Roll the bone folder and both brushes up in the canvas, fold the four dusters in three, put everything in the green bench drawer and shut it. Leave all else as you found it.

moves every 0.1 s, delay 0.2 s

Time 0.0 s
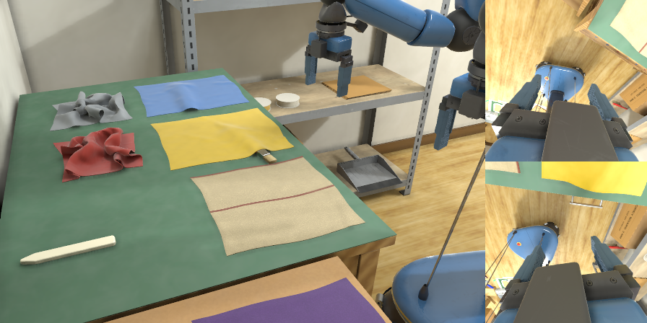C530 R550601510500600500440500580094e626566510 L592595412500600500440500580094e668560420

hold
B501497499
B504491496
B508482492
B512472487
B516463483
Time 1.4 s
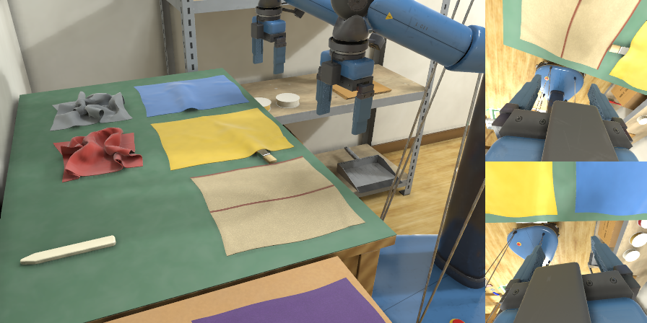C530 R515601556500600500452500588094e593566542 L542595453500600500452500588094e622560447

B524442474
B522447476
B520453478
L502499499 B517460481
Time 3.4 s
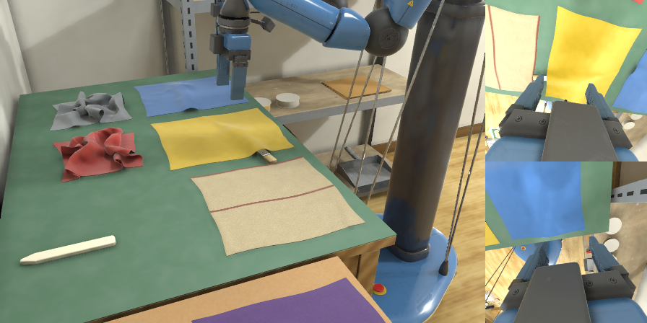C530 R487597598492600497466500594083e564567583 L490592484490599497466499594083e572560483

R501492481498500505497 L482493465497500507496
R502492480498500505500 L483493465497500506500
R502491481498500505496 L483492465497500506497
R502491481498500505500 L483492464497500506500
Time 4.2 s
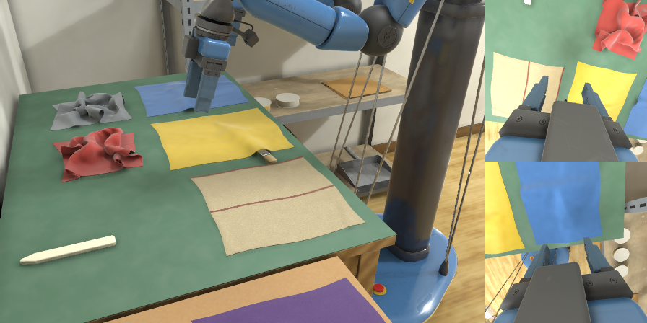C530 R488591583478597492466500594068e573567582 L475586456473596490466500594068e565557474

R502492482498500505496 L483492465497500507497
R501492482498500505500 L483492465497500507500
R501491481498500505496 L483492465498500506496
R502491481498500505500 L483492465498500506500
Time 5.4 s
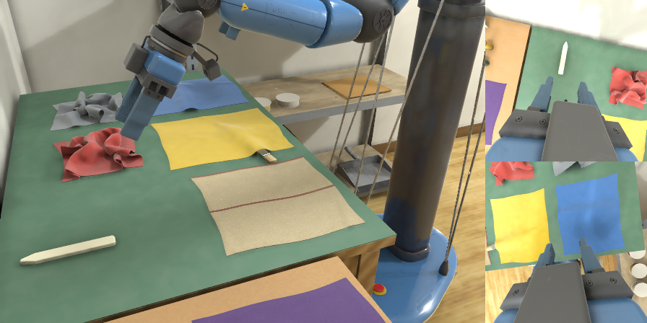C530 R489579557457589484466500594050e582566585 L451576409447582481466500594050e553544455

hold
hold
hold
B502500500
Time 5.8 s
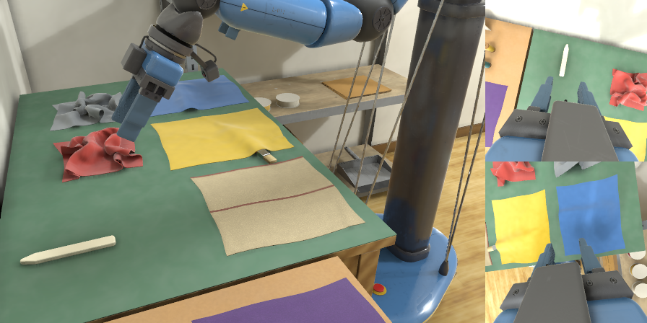C530 R489579557456588484466500594050e582566585 L451576408447582480466500594050e553544454

B509500500
B517500500
B523500500
B525500500
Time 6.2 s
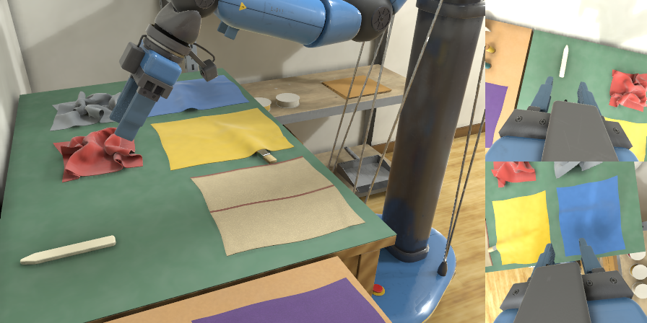C530 R488579556456588484466500594050e581566585 L449575408446582480466500594050e551544454

B523500500
B516500500
B507500500
hold
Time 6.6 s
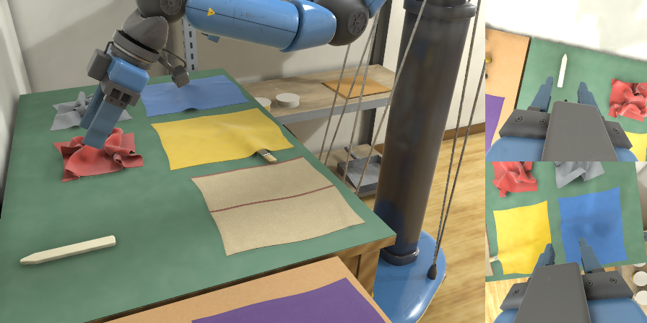C530 R476580552456589484466500594050e571566581 L438577403447582480466500594050e542544450

hold
hold
hold
hold
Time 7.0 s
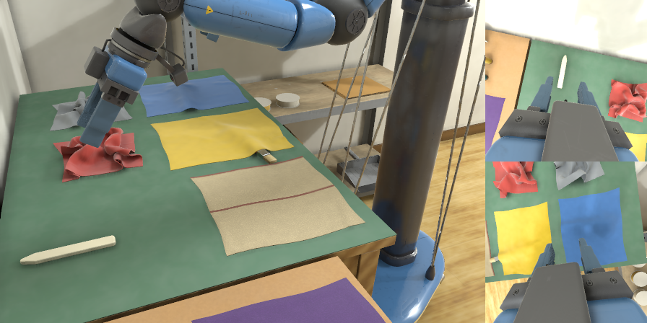C530 R477579553456588484466500594050e569566580 L439575404446582480466500594050e540544449

hold
hold
R502499501
hold
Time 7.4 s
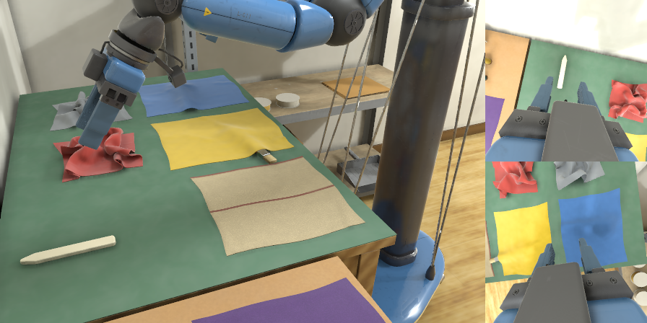C530 R476579552456589484466500594050e570566581 L438576403447582480466500594050e540544449

hold
R499503500e500504500 L500504500e500504500
R499510499e500510500 L499511500e500510500
R500517499e500517500 L500517500e500517500
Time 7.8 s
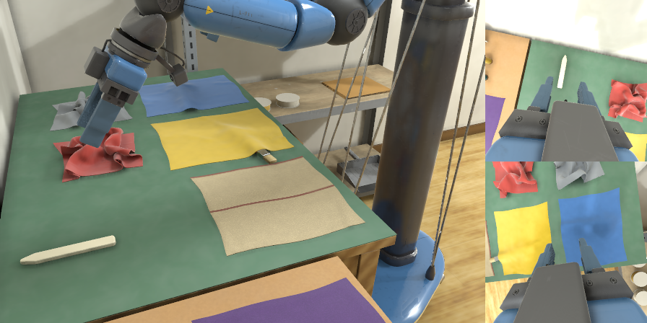C530 R477579553456588484466500594050e570566581 L438576404446582480466500594050e540544449

R500523500e501520500 L500522500e500521500
R500525501e503521501 L500525500e501522500
R500524500e502520501 L500524500e500521500
R500521500e501520500 L501521500e500521500
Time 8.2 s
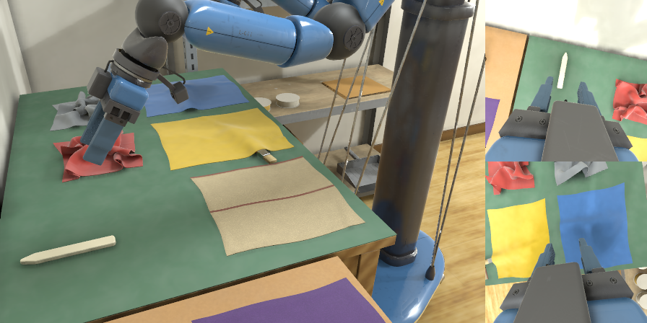C530 R476588552456589484466500594050e570573581 L438585404447582480466500594050e540550449

R501519500e500520500 L500519500e500520500
R501519500e500520500 L500519500e500520500
R500520500e500520500 L500520500e500520500
R500519500e499520500 L500519500e500520500
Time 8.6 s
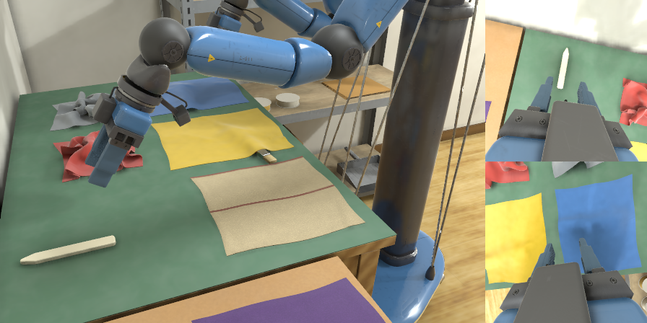C530 R477597552456588484466500594050e570581581 L438594404447582480466500594050e540559450

R500519500e499520500 L500519500e500520500
R500516500e498520499 L500516500e500520500
R500511500e496518499 L500511500e499517500
hold
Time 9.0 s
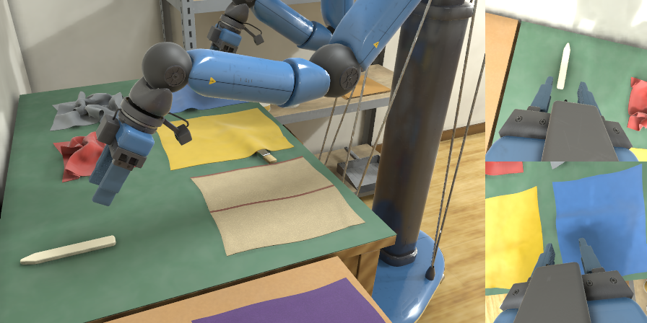C530 R477606552456588484466500594050e570590581 L438603404447582480466500594050e540568449

hold
hold
hold
hold
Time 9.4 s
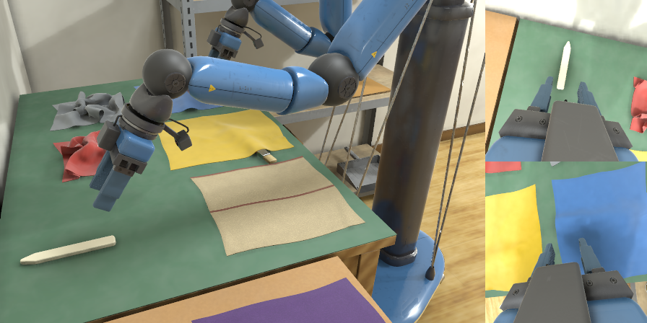C530 R476608552456588484466500594050e569595580 L438605403446582480466500594050e540572449

L491511496500500500497
L483522491500501499500
R500500500 L481525490
L485524492
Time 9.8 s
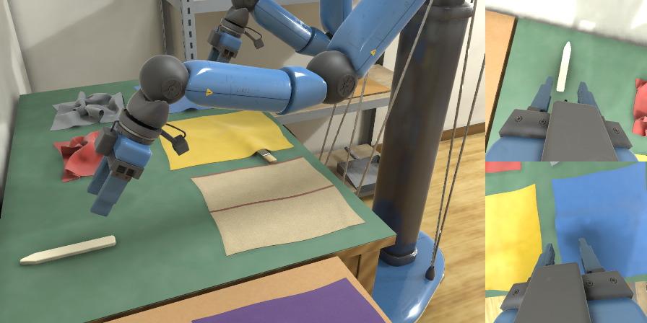C530 R477608552456588484466500594050e569595580 L437607403447582480466500594050e539571449

L490521495
L494519497500500500500
L496517499
L497516499
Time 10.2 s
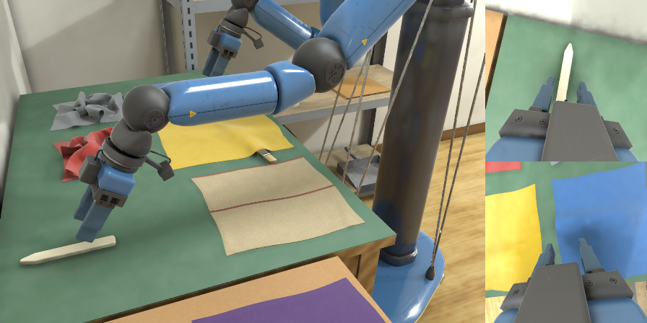C530 R476608552456588484466500594050e570595581 L430617399447583481466500594047e533564446

L499510500
L500503500
hold
hold
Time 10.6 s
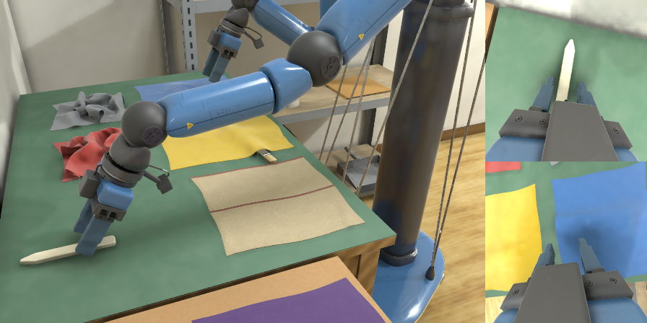C530 R476608552456588484466500594050e570595581 L429624399447583481466500594047e530561445

hold
hold
L500501500
L500502500
L500502500
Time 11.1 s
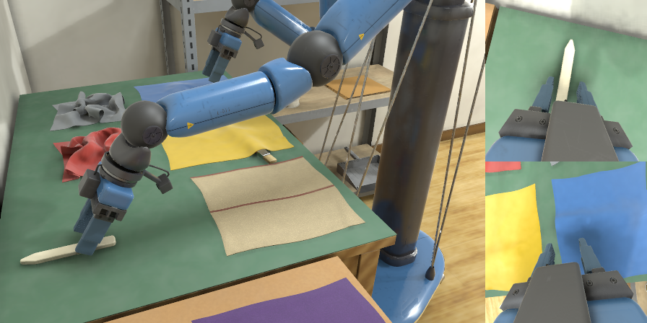C530 R477608552456588484466500594050e570595581 L429624399447583481466500594047e530561445

L500502500
L500503500
L500503500
L500503500500501499500
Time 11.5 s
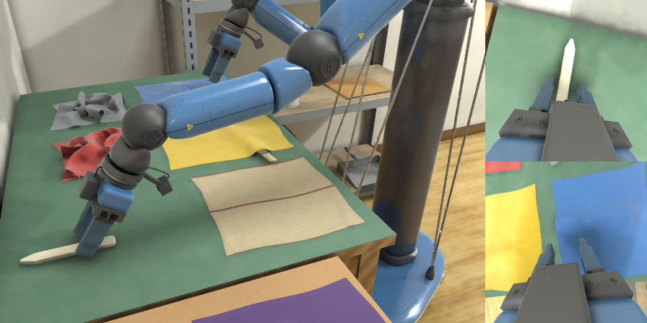C530 R477608552456588484466500594050e570595581 L429625399447583481466500594047e530561445

L500504500
hold
L499501500
hold
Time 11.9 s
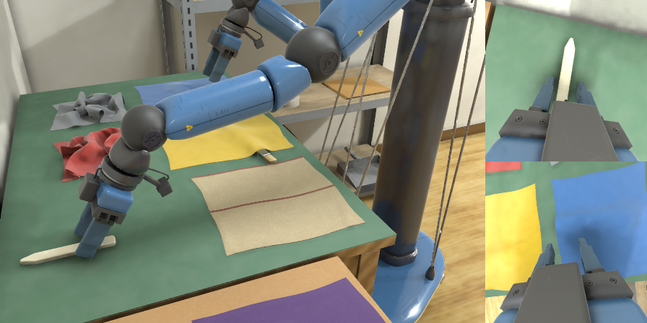C530 R477608552456588484466500594050e570595581 L428625399447583481467501594047e529559444

hold
hold
hold
hold
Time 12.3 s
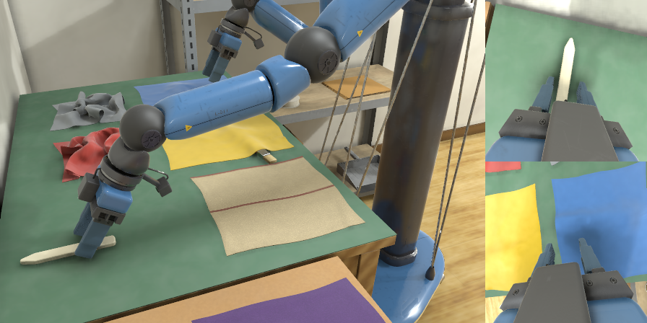C530 R477608552456588484466500594050e570595581 L428625399448583482467500595047e529559444

L500501500500500500460
L500501500500499500460
L500501500499499500460
L500501499499500500460
L501501498500500500470
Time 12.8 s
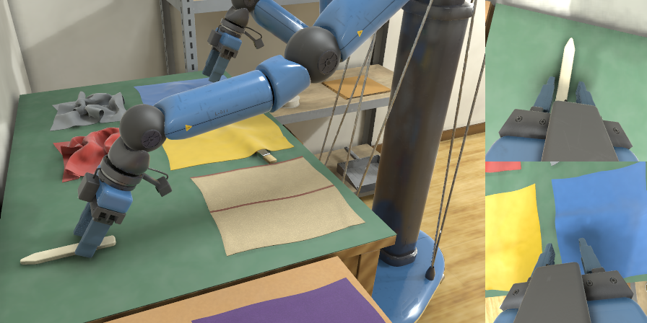C530 R477608552456588484466500594050e570595581 L428625399448583481467500594044e529559444

hold
hold
L500501500
hold
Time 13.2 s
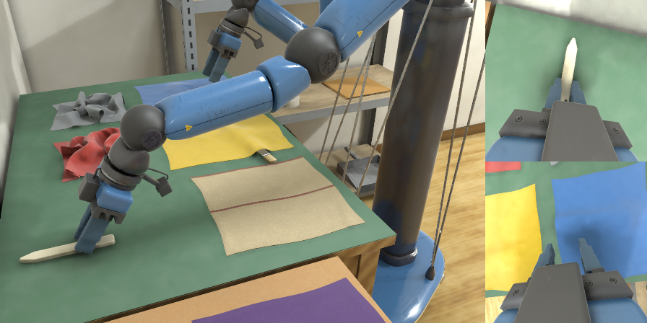C530 R477608552456588484466500594050e570595581 L428625399448583481467500594021e529559444

hold
R500498500 L500499500
R500492500e500493500 L500493500e500493500
R500484500e500484500 L500484500e500484500
R500478500e499479500 L500476500e501480500
R501475500e498479499 L501474501e502481501
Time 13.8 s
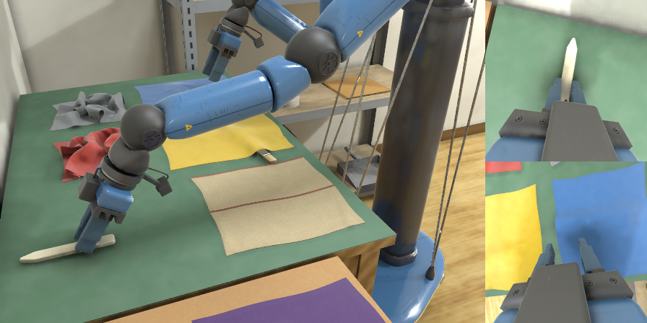C530 R477607552456588484466500594050e569594580 L428625399448583481467501594021e529559444

R501476500e498479499 L501475501e501481501
R500480500e501479500 L500480500e500479500
R500487500e504480501 L499488500e498478499
hold
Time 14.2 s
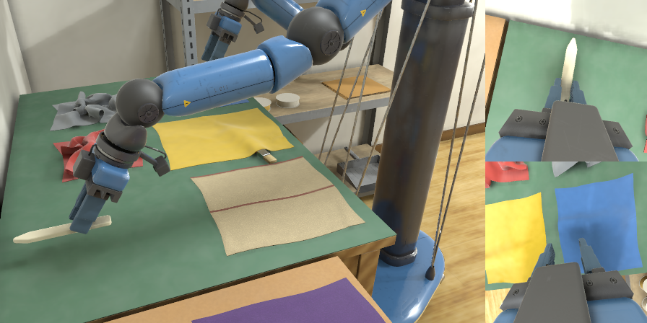C530 R477596552456588484466500594050e569585580 L429613399448583481467501594021e530550444

R500500500 L500499500
hold
hold
hold
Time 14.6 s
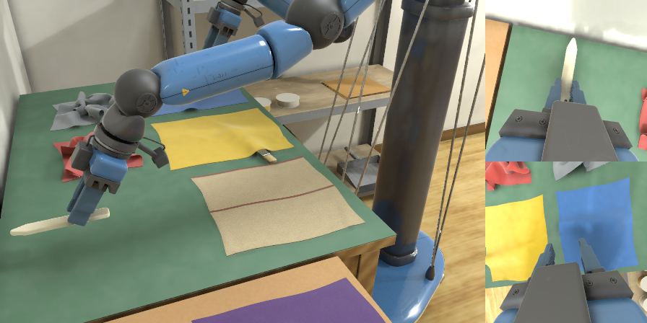C530 R477593552456588484466500594050e570580581 L428611399448583481467501594021e529544444

L512499505500507500500
L524499509500513500500
L530501511500515501500
L530500511500516501500
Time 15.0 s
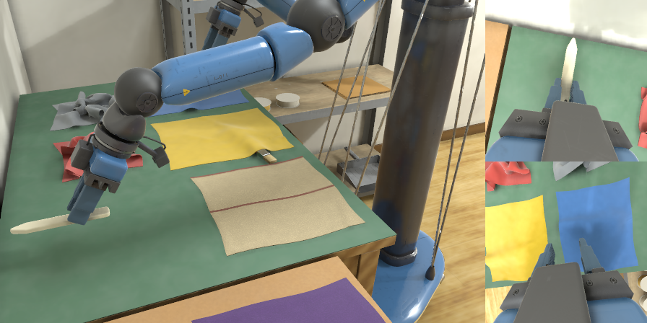C530 R476593552456588484466500594050e569580580 L430610400447583483471501596021e531547445

L529501512500516500500
L528501511500516500500
L528501511500516500500
L528501511500515500500
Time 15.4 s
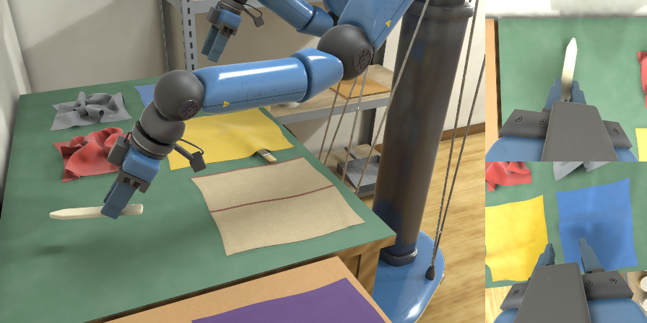C530 R477593552456588484466500594050e569580580 L443611404444583495493501600021e545560447

L528501511500515500500
L528502511500516499500
L527502511500516499500
L527501511501515500500
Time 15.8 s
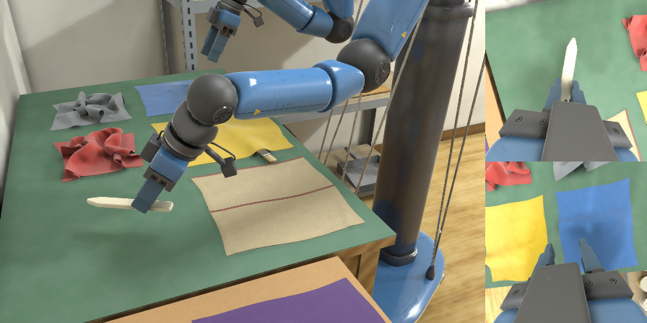C530 R476593552456588484466500594050e569580581 L455611409444583508517501599021e554567449

L527502510501515500500
L527502510500516500500
L528501511500516500500
L529502511500515500500
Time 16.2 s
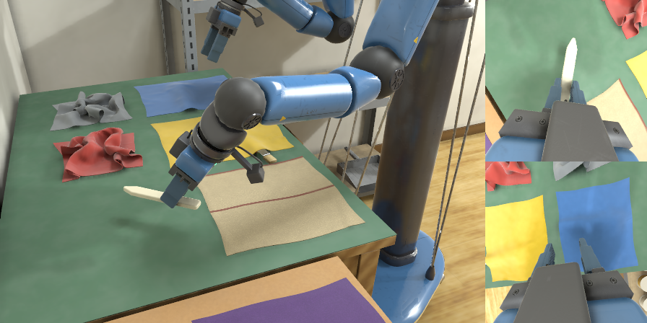C530 R476593552456588484466500594050e569580580 L467612414448583521540501592021e561570450

L529502510500515500500
L530503511500516499500
L530503511500516499500
L530504511500515500500
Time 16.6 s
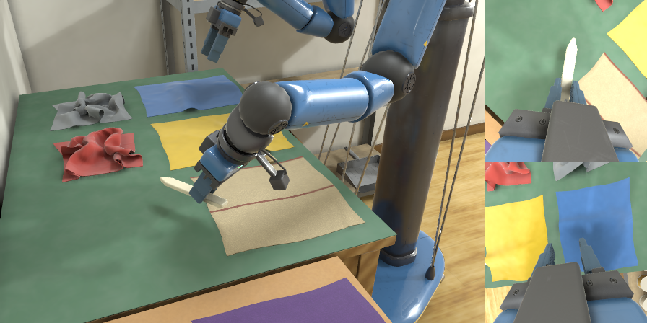C530 R477593552456588484466500594050e569580580 L478613417454583531558501582021e567573451

L529504511501515500500
L527505510501515500500
L525505509500515500500
L524506508500516499500
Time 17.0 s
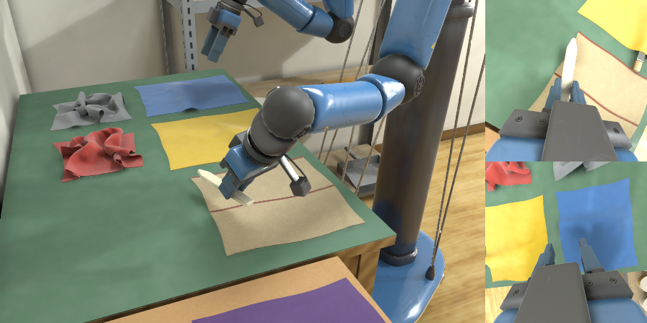C530 R477593552456588484466500594050e569580581 L493615423464583542577501564021e572575453

L520507507500515499500
L517509506500513500500
L514513504500511500500
L511515503500509500500
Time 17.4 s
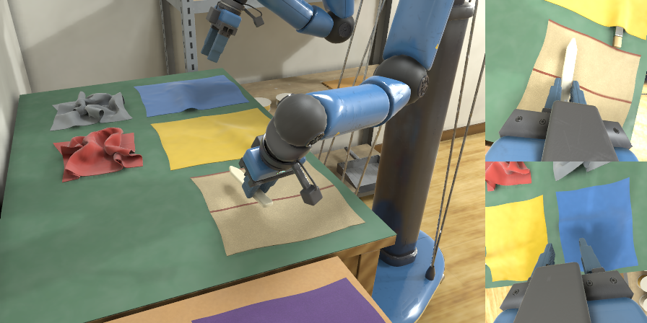C530 R477593552456588484466500594050e569580581 L504617426475583550590501544021e574576454

L506510502
hold
hold
L500499500
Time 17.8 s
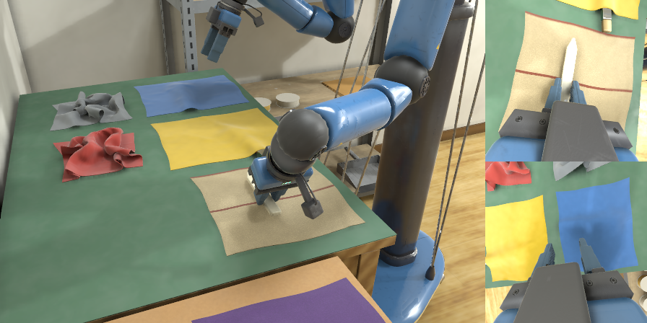C530 R477593552456588484466500594050e569580581 L508623427481583553595501532021e574576455

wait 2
L500501500
L500502500500501500500
L500503500
L500504500500500499500
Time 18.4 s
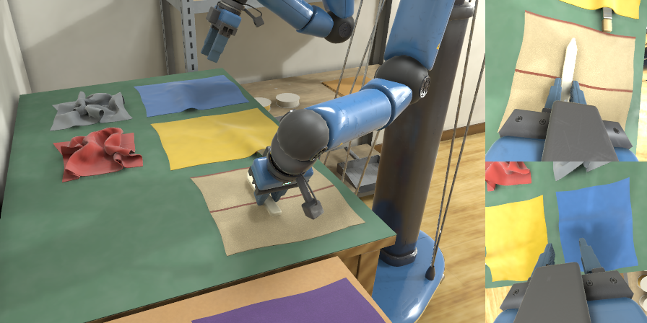C530 R477593552456588484466500594050e569580581 L508623427481583552595501533021e575576455

L500504500
L500503500
L500502500
hold
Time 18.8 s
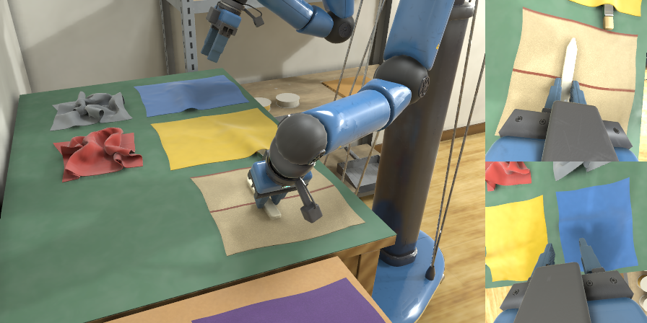C530 R477593552456588484466500594050e569580581 L508625427482583553595500532021e574576454

L500500500
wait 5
L500499500
L500499500500500500517
hold
hold
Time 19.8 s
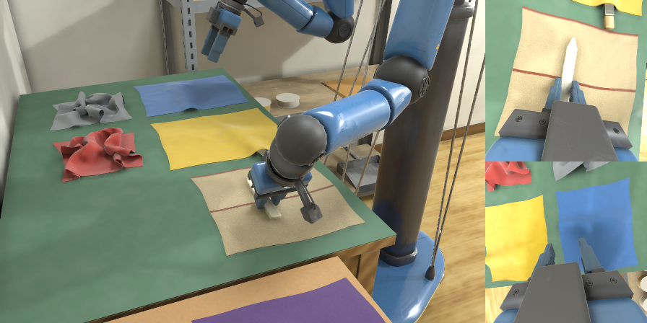C530 R477593552456588484466500594050e569580581 L508625427482583552595500532021e574576454

hold
hold
hold
L500498500
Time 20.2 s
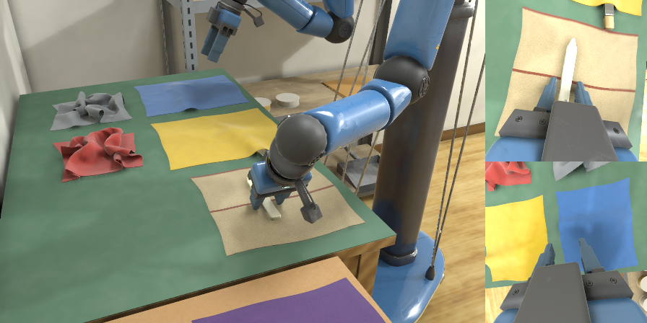C530 R477593552456588484466500594050e569580581 L508625427482583553595500532038e574576454

L500489502
L500481505
L500483510497500499500
L500489514494499497500
L501493521491497496500
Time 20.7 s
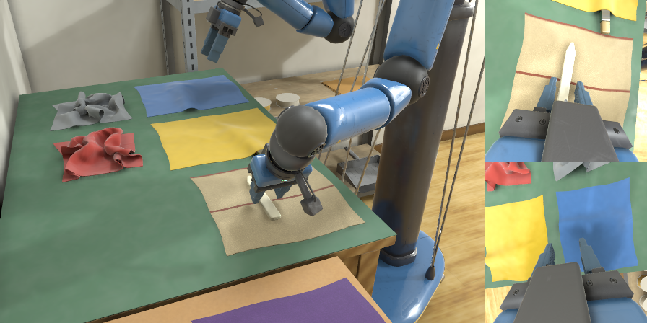C530 R476593552456588484466500594050e569580581 L508622428482583552595500532038e574576455

L503495528488496495500
L505497535487496494500
L506498539487496493500
L506499540487497494500
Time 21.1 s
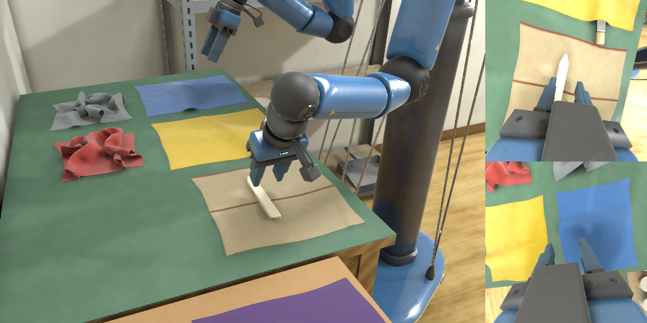C530 R476593552456588484466500594050e569580581 L509617437485591540593500536038e579578463

L504500538488497494500
L502501533490497495500
L501502529491497496500
L500504527492498497500
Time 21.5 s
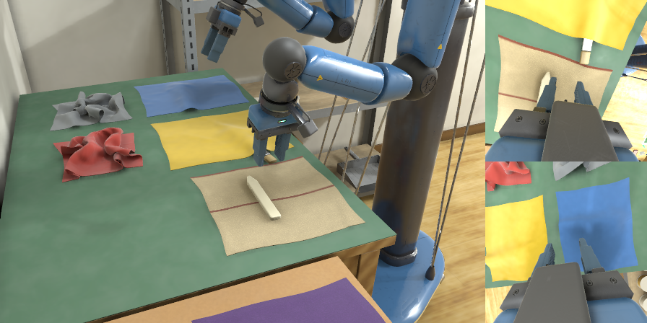C530 R477593552456588484466500594050e569580581 L511616454492598520591499541038e587580473

L500507526493498497500
L499509525493498497500
L499509522493498497500
L499505513
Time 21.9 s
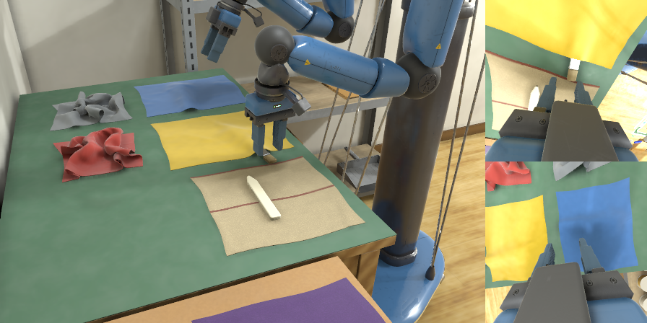C530 R477593552456588484466500594050e569580581 L512618466497600506590500544038e590581475

hold
L500500500500500500500
hold
hold
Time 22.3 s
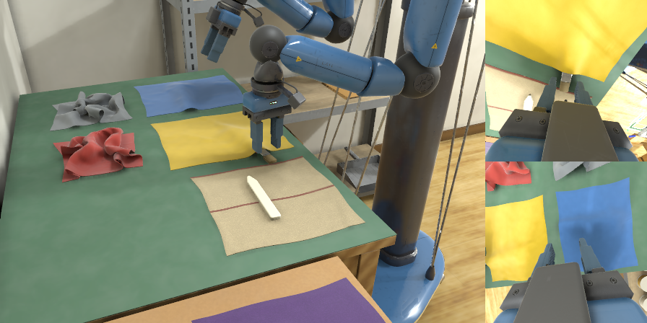C530 R476593552456588484466500594050e569580581 L511621473500600500589500546038e589581476

L499505501
L499511501501500500497
L500514501
L500513501
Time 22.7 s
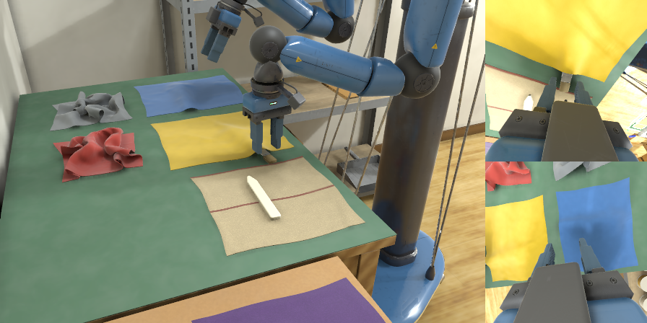C530 R477593552456588484466500594050e569580580 L511622473500600500589501546038e589581476

L500507501
hold
hold
L500500500500500500465
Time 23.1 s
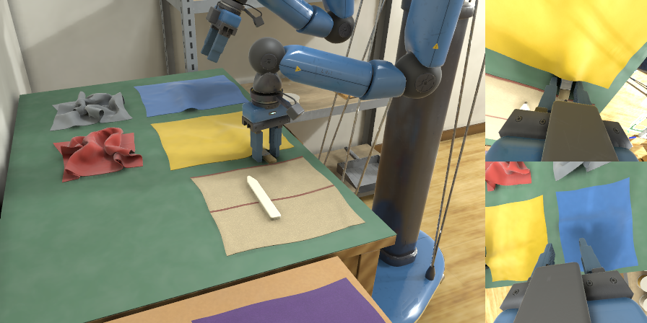C530 R477593552456588484466500594050e569580581 L511627473500600500589500546035e590581476

hold
hold
hold
hold
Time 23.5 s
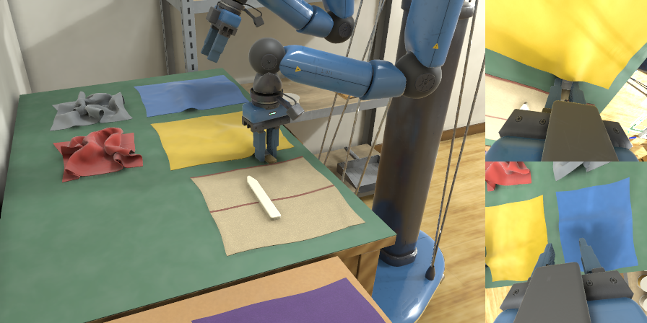C530 R477593552456588484466500594050e569580581 L511627473500600500589500546021e590581476

hold
L502497496
L505495492
L507495489
L508497486500500499500
L511499481
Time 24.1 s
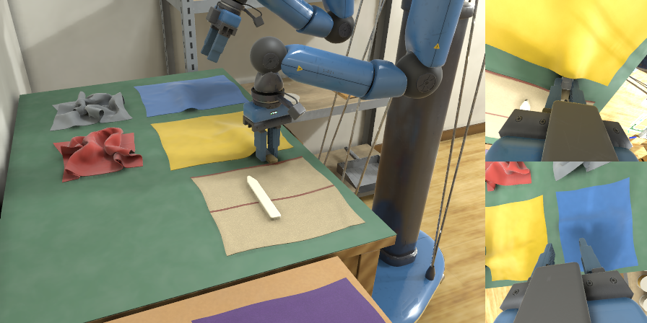C530 R476593552456588484466500594050e569580581 L512626471500600500589500546021e591581476

L513500476
L514499474
L515499473
L515499473
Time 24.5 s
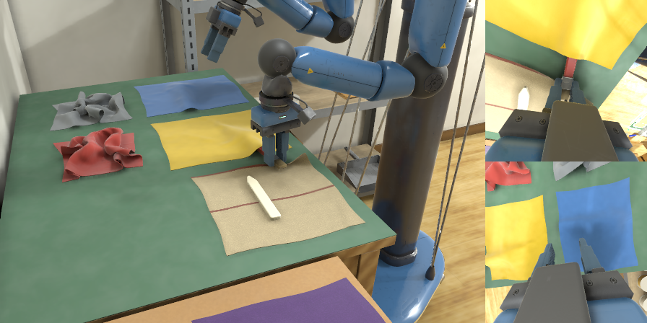C530 R477593552456588484466500594050e569580580 L516625463501600501589499546021e594581476

L514499474
L513498475
L513498475
L514497474
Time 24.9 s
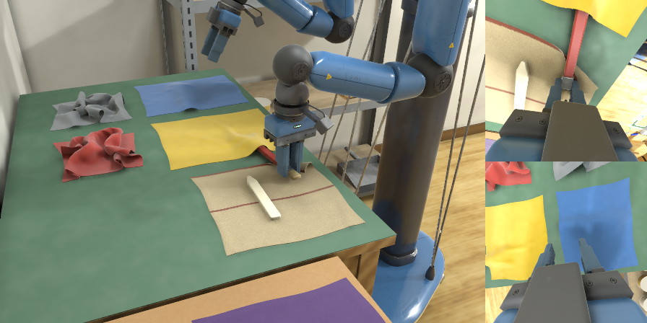C530 R477593552456588484466500594050e569580580 L523625451500600501589499546021e597581477

L515497474
L514497474
L513497476
L508497485
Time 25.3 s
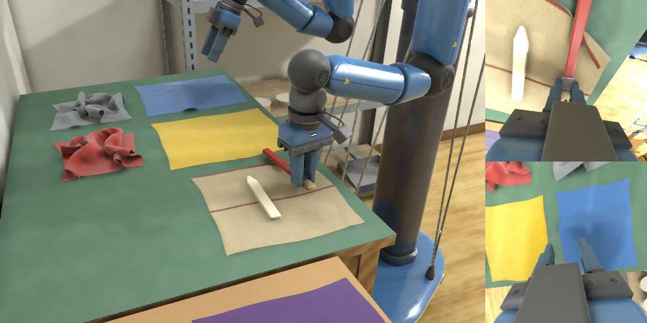C530 R477593552456588484466500594050e569580581 L529624440500600501589499546021e597581477

hold
hold
hold
L489497490500502500500
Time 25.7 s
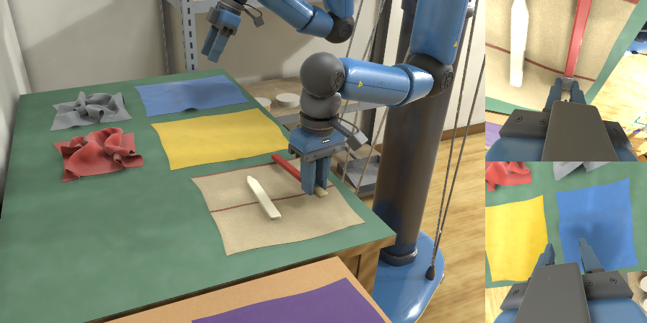C530 R477593552456588484466500594050e569580580 L532623433501600501589499546021e596581477

L479495480500504501500
L475495477500505501500
L477496480499506500500
L479497483499506500500
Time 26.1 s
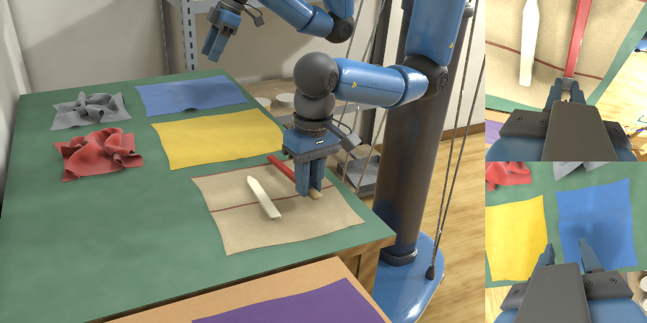C530 R477593552456588484466500594050e569580581 L529622430500600500590499544021e591581473

L482499486500505501500
L484501488500504501500
L486502489500503500500
L487504491500503500500
